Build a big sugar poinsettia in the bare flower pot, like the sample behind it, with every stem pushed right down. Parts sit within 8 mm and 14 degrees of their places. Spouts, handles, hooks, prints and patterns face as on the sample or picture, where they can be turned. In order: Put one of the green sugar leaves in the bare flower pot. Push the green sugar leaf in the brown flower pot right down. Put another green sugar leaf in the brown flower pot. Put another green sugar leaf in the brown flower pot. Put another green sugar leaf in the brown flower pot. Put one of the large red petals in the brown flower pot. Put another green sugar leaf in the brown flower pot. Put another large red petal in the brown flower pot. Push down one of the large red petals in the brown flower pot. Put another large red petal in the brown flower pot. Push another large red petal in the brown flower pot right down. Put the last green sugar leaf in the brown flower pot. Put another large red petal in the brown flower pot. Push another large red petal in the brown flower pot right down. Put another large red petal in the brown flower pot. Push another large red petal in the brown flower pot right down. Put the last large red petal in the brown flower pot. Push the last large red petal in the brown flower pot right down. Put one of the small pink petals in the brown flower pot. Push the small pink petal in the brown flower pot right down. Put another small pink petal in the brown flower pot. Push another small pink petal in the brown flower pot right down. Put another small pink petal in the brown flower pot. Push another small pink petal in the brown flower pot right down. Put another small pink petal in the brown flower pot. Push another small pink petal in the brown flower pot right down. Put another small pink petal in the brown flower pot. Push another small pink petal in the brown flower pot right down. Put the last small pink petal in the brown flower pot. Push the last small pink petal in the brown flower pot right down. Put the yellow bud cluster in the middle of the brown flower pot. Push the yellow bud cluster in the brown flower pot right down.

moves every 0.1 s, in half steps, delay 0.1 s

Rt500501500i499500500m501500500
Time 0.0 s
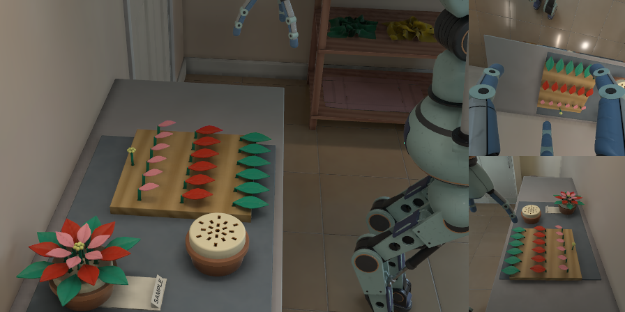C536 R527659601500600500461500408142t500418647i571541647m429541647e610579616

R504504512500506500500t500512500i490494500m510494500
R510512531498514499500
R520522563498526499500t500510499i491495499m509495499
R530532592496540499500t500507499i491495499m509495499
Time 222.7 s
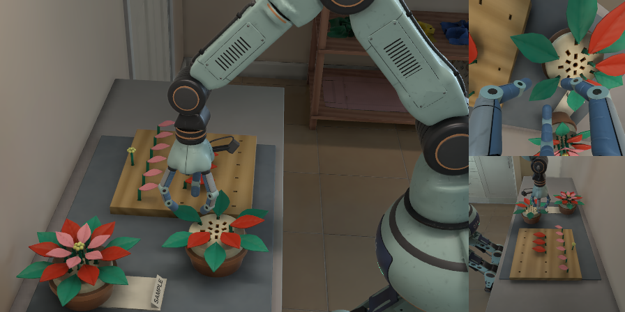C536 R484711505499600491478491403055t500464647i530517647m469518647e549592505

R502500541503582497500
R504504542503582497500
R505504540503582497500
R504504542503584497500
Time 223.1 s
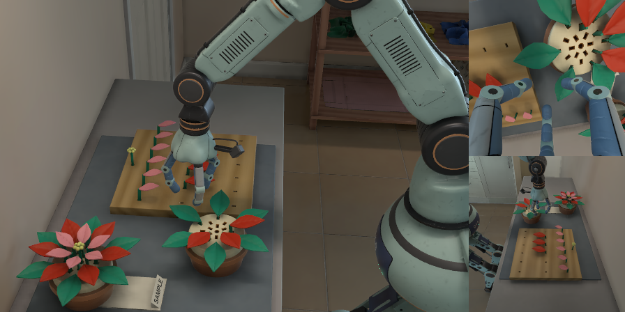C536 R484711514497600495426494433055t500465647i530517647m469518647e550591508

R502504541503584497500
R502504541501582496500
R503506539499582496500
R504506542499584496500
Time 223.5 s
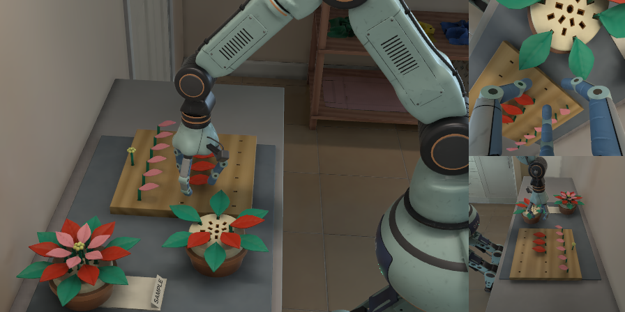C536 R485712523498600498401497490055t500465647i530517647m469518647e550592510

R502506541499584496500
R504506542499582496500
R504506542499582497500
R501506543499584497500
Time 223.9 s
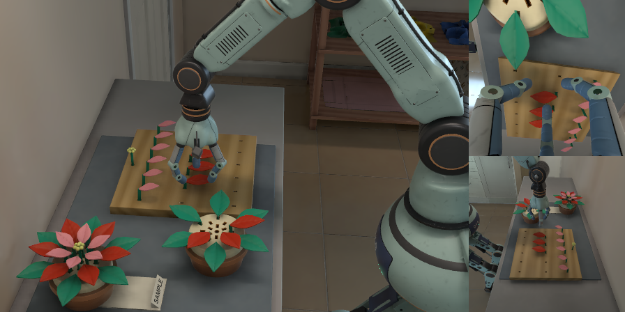C536 R486713533500600499414501550055t500465647i530517647m469518647e548594514

R502506541497584497500
R504506542497582497500
R504506542496582499500
R504506542496582499500
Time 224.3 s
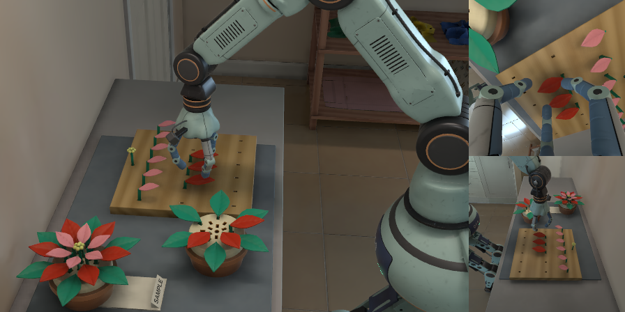C536 R486715542501600496460504592055t500465647i530517647m469518647e546596519

R504506542496582499500
R504506542496584501500
R504506542497584501500
R506506543497584501500
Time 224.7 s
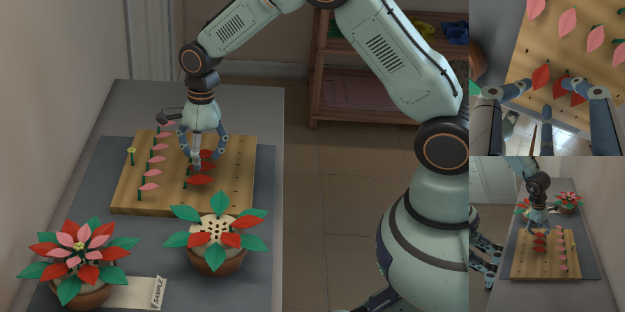C536 R486716551498600493522507597055t500465647i530517647m469518647e546598524

R504506542497582503500
R504506542497582503500
R505506540497582503500
R505506540499582504500
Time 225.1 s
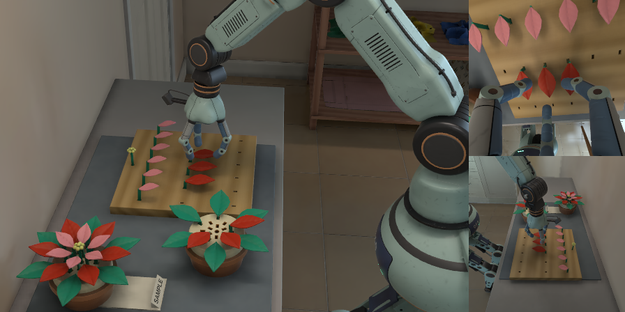C536 R487717560492599493575510566055t500465647i530517647m469518647e547598529

R505506540499580504500
R504506536499572504500
R502508530499562502500
R503510522499546502500
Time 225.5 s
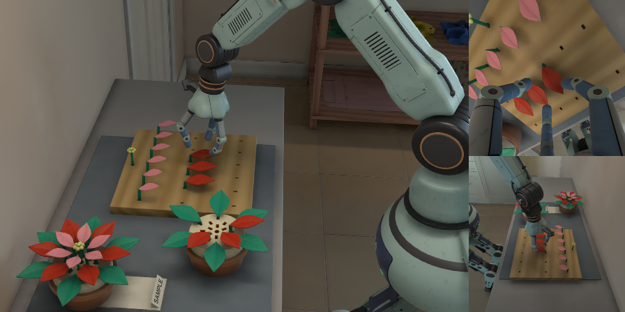C536 R488719568487599498598513515055t500465647i530517647m469518647e548599532

R501510515501530503500
R502506507502514501500
R500502500500504500500
hold
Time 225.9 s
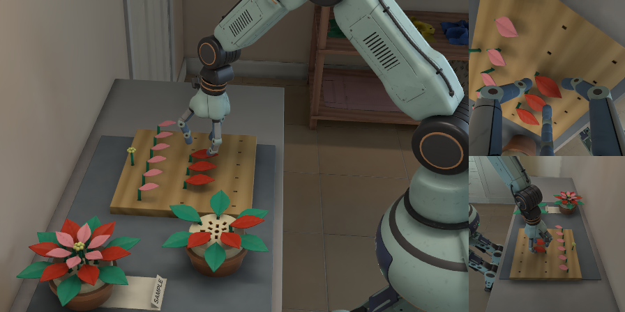C536 R488720571486599501599514495055t500465647i530517647m469518647e548600533

R500500500
R500502500i499500499m502499499
R501510498501498498500t500504499i494497498m506496498
R502518494499496497500t500503500i498499500m503498500
R501524496499496497500t500503499i496498499m504498499
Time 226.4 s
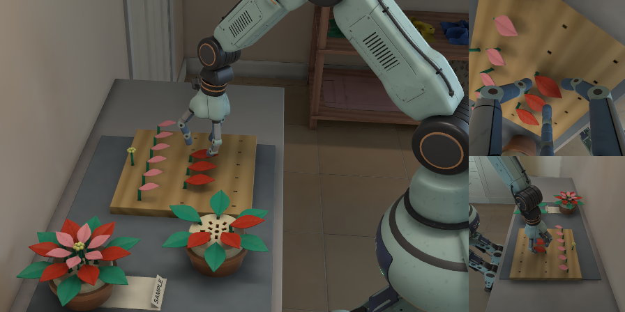C536 R488721571487599501599513496052t500465646i529517646m471517646e547600533

R501524498t500499501i501501501m499500501
R498520499t500500501
R496512501
Rt500501500i501500500
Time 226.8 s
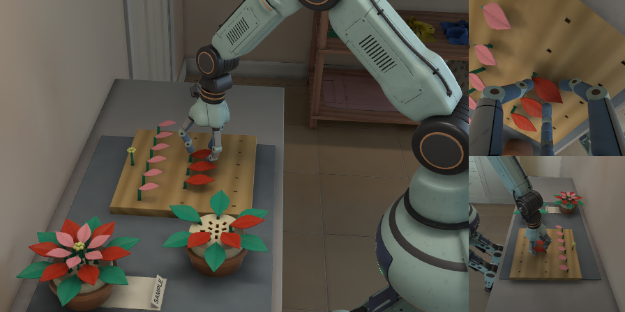C536 R488726570488599500599512498049t500467647i527516646m472516647e545603534

hold
hold
hold
R493500502
R489500502
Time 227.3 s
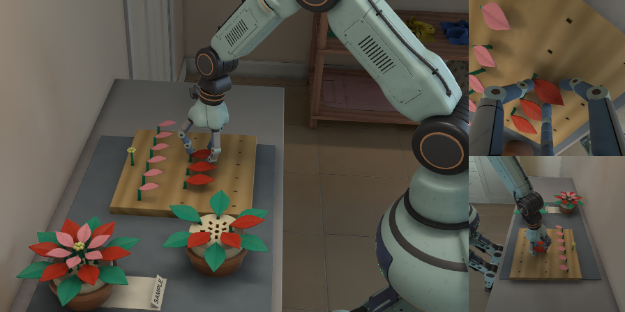C536 R487727570488599500599512498049t500468647i528516646m472516647e545604534

R489500502
R489500502
R491500501
R496500501
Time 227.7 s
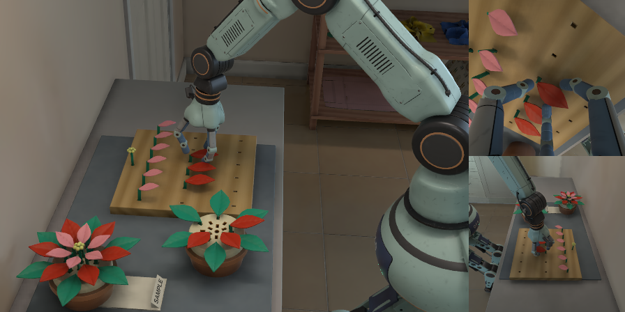C536 R485727571488599500599512498049t500468647i528516646m472516647e543605535

R497500501
hold
hold
hold
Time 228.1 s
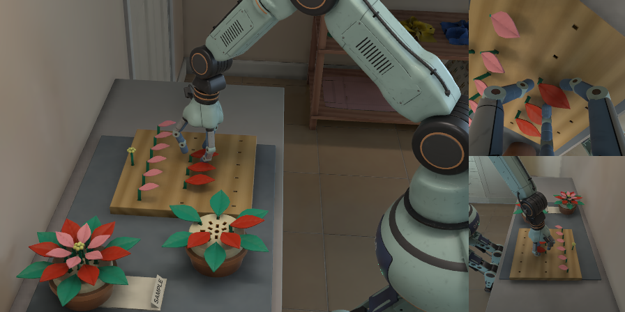C536 R484727571488599500599512498049t500468647i528516646m472516647e543605535

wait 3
Rt500502501i498499501m503499500
hold
Rt500502501i498499500m503499500
Rt500503501i497498500m503498500
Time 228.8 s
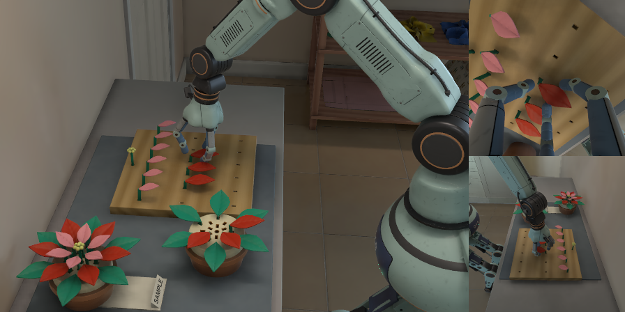C536 R484727571488599500599512498046t500469648i527516647m474515647e543605535

Rt500504500i496498499m503498499
Rt500505499m504498499
Rt500505499i495498499m505498499
Rt500505499i495499499m505499499
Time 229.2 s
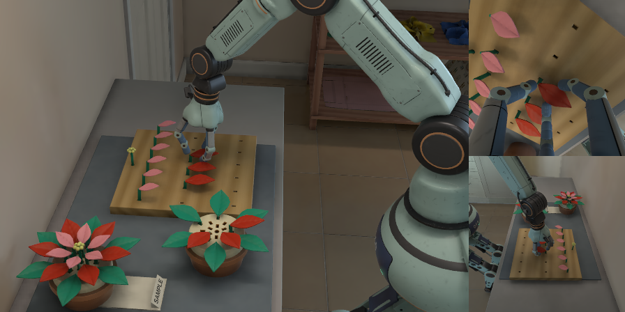C536 R484727571488599500599512498041t500473648i526514647m475514647e543605535

Rt500504500
Rt500504500i494500499m506500499
hold
hold
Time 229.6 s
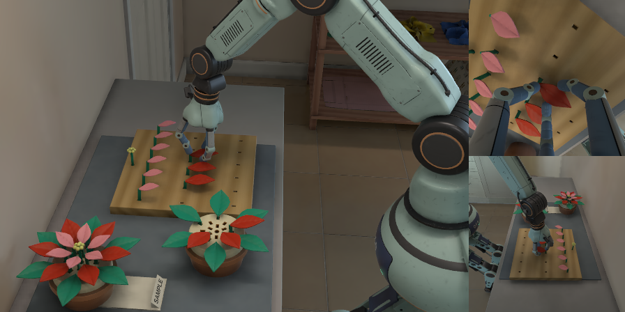C536 R484727571488599500599512498036t500479647i525514647m476513647e543605535

R500498500
R498496499
R498494499
R500492500
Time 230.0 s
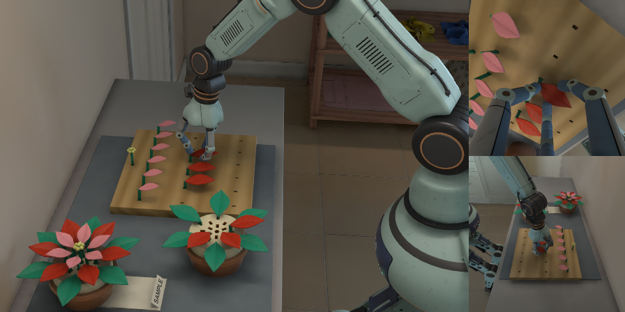C536 R484726571488599500599512498034t500480647i524514647m477514647e543605535

R500490500
R500492500
R500494500
R500496500
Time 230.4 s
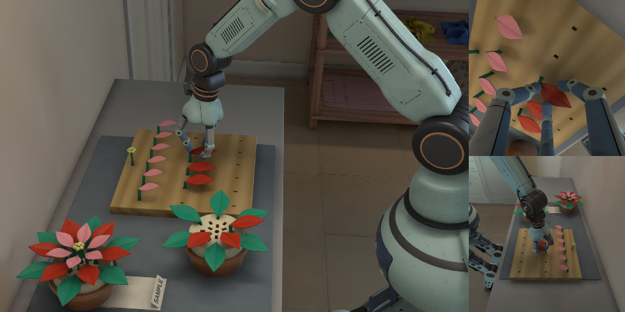C536 R484724571488599500599512498034t500480647i524514647m477514647e544604534

R500496500
hold
hold
hold
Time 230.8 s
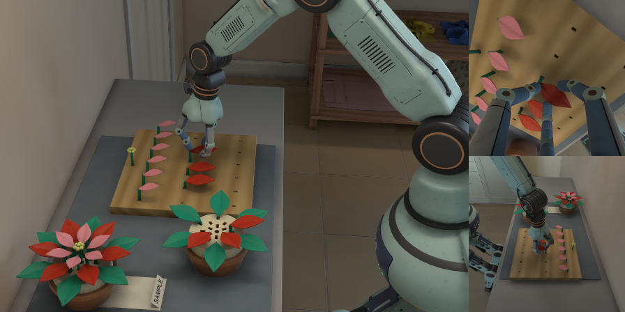C536 R484724571488599500599512498034t500480647i524514647m477514647e544604534

hold
R500496500
R500492500
R500488500
R500486500
R500480500
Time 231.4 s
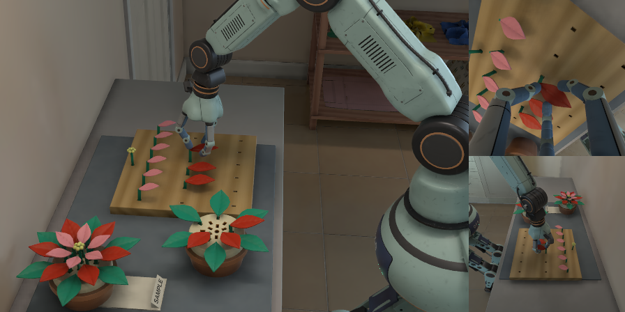C536 R484722571488599500599512498034t500480647i524514647m477514647e545603534

R501464496500498500500
R505448485500492500500
R514444454500478500500
R524448422499466502500
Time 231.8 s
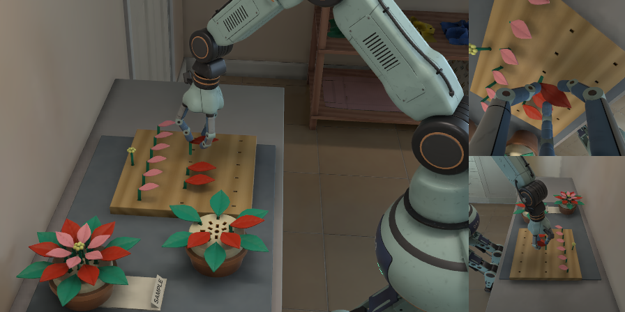C536 R485715570488599500599512500034t500480647i524514647m477514647e548599531

R531456403499458502500
R532466399499454502500
R531470396497454501500
R531472396497454501500
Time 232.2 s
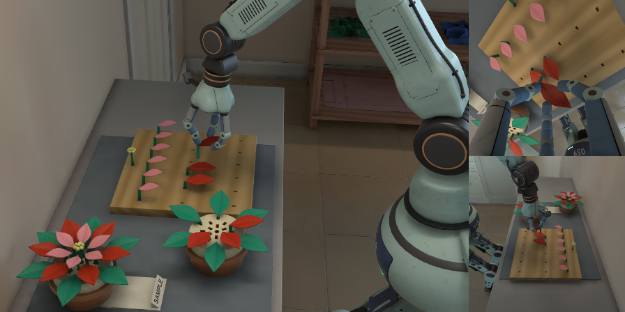C536 R491705550486599496595514529034t500480647i524514647m477514647e558588520

R530472394497452501500
R530476394497452501500
R529486396497452501500
R527498397497454501500
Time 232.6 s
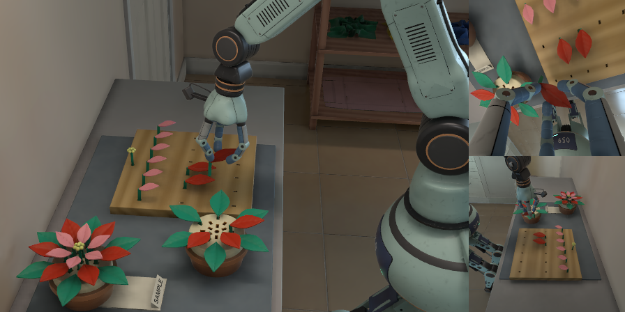C536 R498699528487599491578516560034t500480647i524514647m477514647e567581511

R523514406497458501500
R520526422496466501500
R512530449496478501500
R505528474497488501500
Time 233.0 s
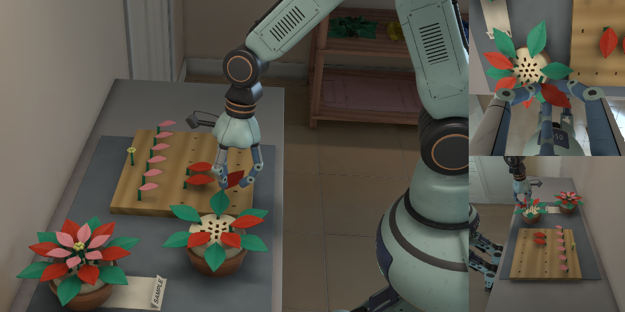C536 R504701508490598486556517581034t500480647i524514647m477514647e571579506

R502518490
hold
hold
R500500500
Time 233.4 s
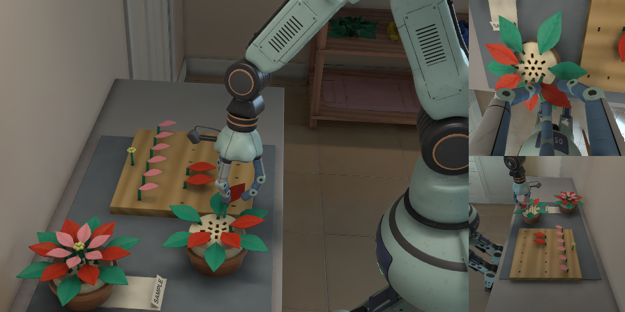C536 R505705504490598484552518583034t500480647i524514647m477514647e569580505

R500502500
R498510499503498499500
R498518499503498497500
R499516497503498497500
R499510497
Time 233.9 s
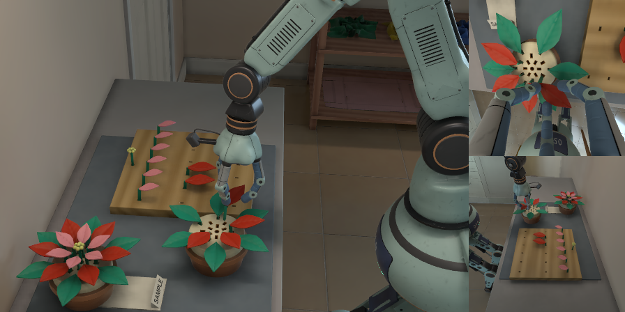C536 R505707504491599486551517584034t500480647i524514647m477514647e567581505

R499506497504498499500
R499504497508496496500
R498504495512496491500
R496504494517496487500
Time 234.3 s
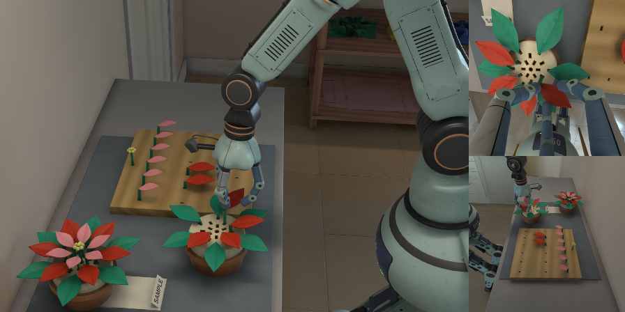C536 R505709504493599489550513586034t500480647i524514647m477514647e565581505

R498502495513498492500
R499500497505500498500
hold
hold
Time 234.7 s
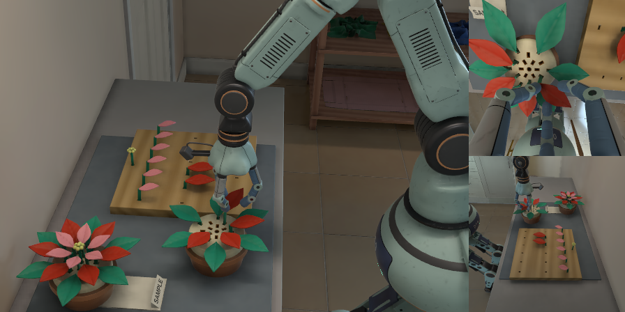C536 R504709503499600498549502587034t500480647i524515647m477514647e563582503

R498504499506500494500
R496506499512500490500
R497508497514502490500
R499510497514502490500
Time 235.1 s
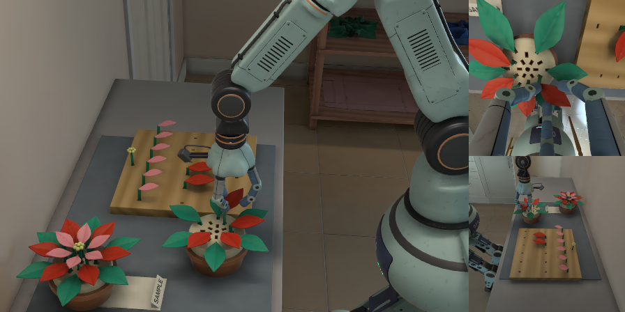C536 R504710503503600502549497587034t500481647i524515647m477514647e561584502

R499510497511500493500
R499510497506500496500
hold
Rt500497501
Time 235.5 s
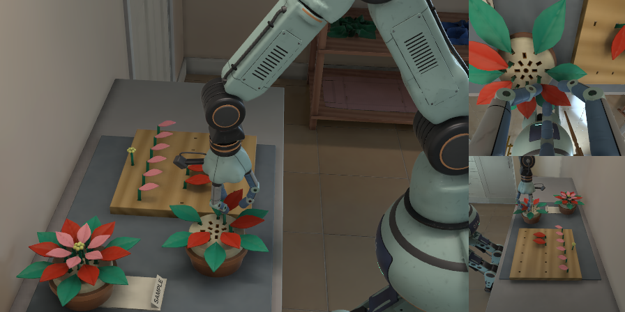C536 R504711503507599510549488586033t500483646i524515647m477514647e558585500

hold
hold
R500508500506500496500
R499510497509500493500t500498501
R499512497509500493500
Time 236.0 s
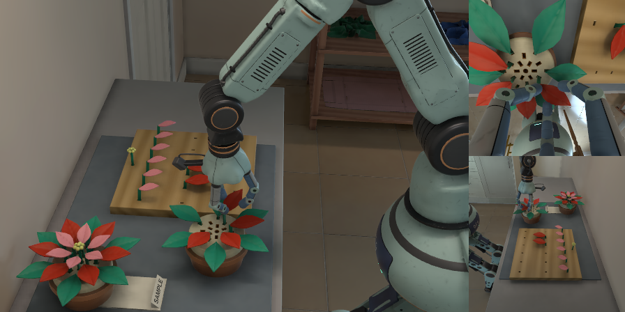C536 R503711503508599512549485586033t500483645i524515647m477514647e557586500

R501510498508500495500
Rt500497502
R502510501m504498499
Rt500498501
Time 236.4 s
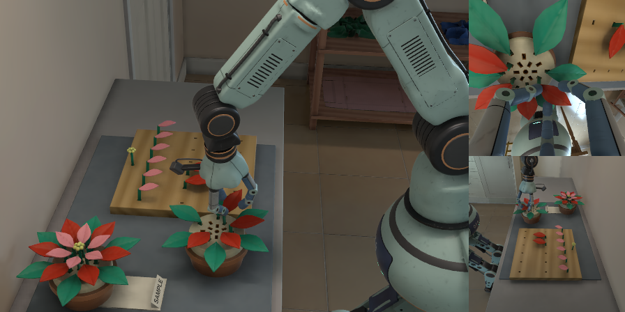C536 R503711502511598516549481585033t500483645i524516647m477515647e555587499

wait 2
R503512503498500499500
R503514503
R503516503498500499500
R503518503497500501500
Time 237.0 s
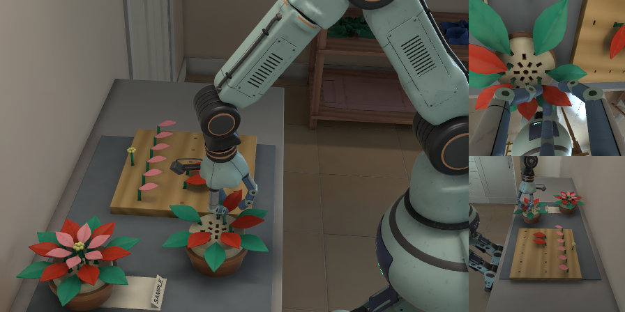C536 R503711502510598515549482585032t500484644i524516647m477515647e555587499

R505518504
R505514504501500498500
Rt500493504i497499499m502499499
hold
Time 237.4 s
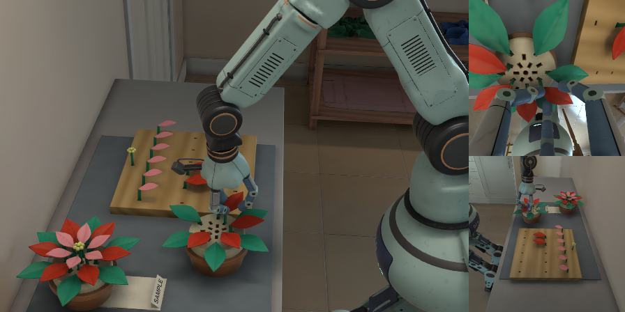C536 R503712502509599513549484586028t500488642i524515647m478514647e556587499

R502510501t500496502i498500499m501500499
R502500501t500499501i499500500m501500500
R503490503t500499500i500501500m500501500
R504488506497500501500t500497500i502502500m498502500
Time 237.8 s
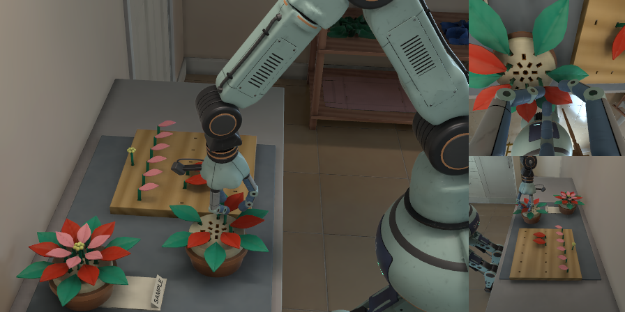C536 R503712502510599514549483586030t500488642i525516647m477514647e556587499

R505492508494502504500t500495500i504503500m496503500
R507496511492502505500t500485503i506502500m493503500
R506500513492502505500t500484504i503501500m495502500
R504500512492502505500t500487503i501499499
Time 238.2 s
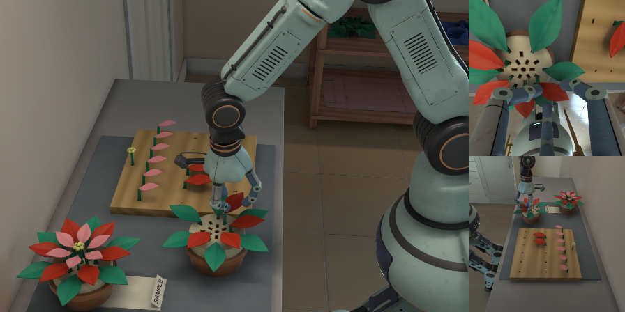C536 R504710504507599510550488586040t500481643i528518647m473516647e558585501

R505500510492502505500t500493501
R507500511494502504500t500496501
R507502511494502504500
R507502511492502505500
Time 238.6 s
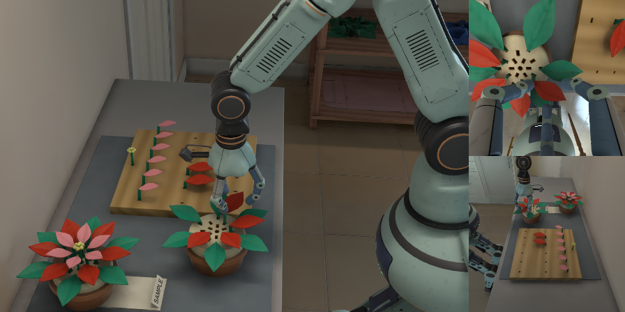C536 R505710506504600504552495585051t500468646i529517647m471517647e561584503

R505502510492502505500
R504502508
hold
hold
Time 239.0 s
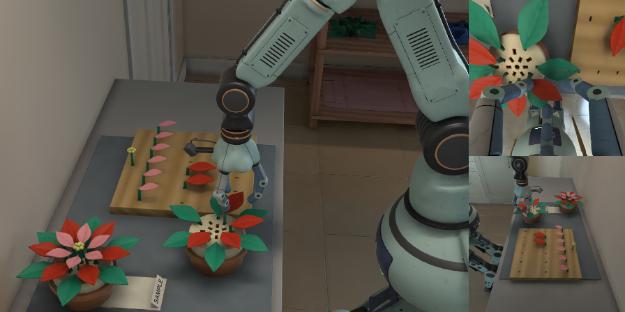C536 R506711508501600499553501585052t500466647i529517647m471517647e562583504

hold
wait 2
R501500498
hold
R503500499
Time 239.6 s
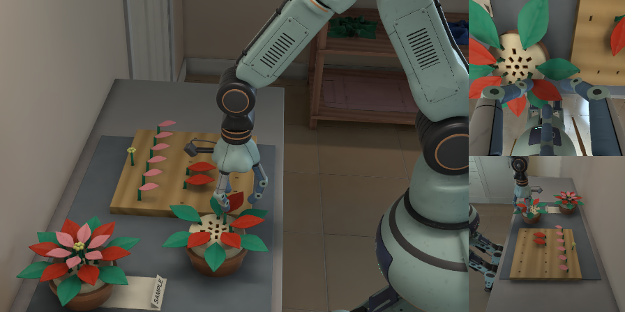C536 R507711508501600499553501585052t500466647i529517647m471517647e562583504

hold
hold
R499504497
R499506496
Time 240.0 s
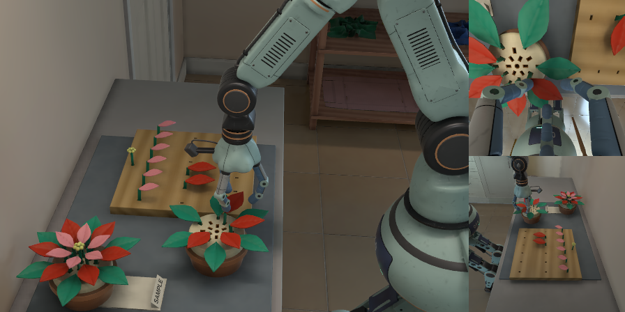C536 R507711508501600499553501585052t500466647i529517647m471517647e562583504

R499508496
R499508497
R499508497t500499500
R499510497
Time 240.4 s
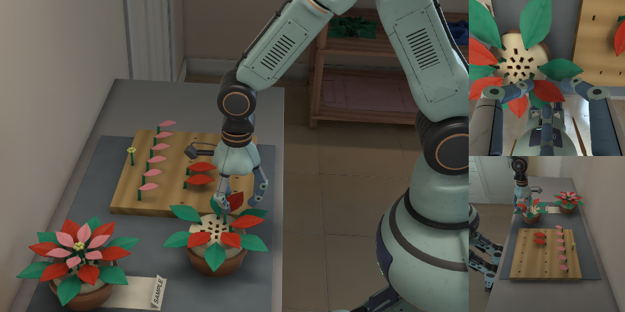C536 R506712507500600499553501585051t500468646i529517647m471517647e562583504

R498512499t500497501
R498510499
R499512502t500496502
R501512503
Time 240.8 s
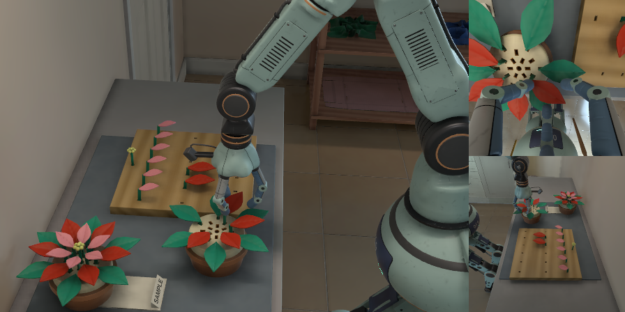C536 R506713507500600498553501585051t500468646i529517647m471517647e561584504

R502512501t500496502
R501514498
R500516500t500496502
R501516503
